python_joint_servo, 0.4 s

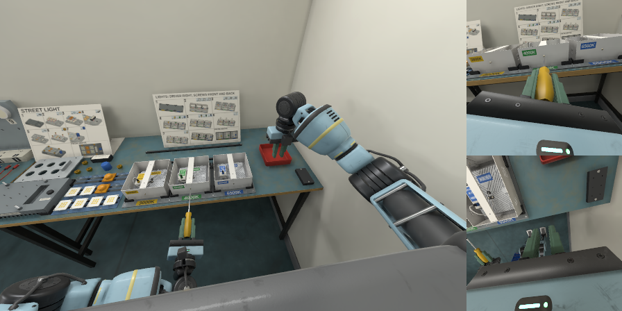R joints 75 30 -49 75 61 -109 33, 558 -259 218, 0 1 -100, 0 -100 -1, 20. L joints 48 29 -107 98 -58 -91 -84, 409 123 44, 100 0 1, 0 -94 -34, 25. Torso joints 506. Base. Head -8 42. Camera 112 -12 638, 74 -10 -67, -14 -99 0
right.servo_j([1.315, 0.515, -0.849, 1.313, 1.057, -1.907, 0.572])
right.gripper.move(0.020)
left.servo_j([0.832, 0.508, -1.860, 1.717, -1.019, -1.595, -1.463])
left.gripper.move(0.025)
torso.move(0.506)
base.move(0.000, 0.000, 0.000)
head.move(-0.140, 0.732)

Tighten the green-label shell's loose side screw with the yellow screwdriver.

right.servo_j([1.316, 0.515, -0.849, 1.314, 1.057, -1.908, 0.573])
left.servo_j([0.736, 0.532, -1.729, 1.725, -1.087, -1.512, -0.603])
left.gripper.move(0.000)
head.move(-0.141, 0.730)
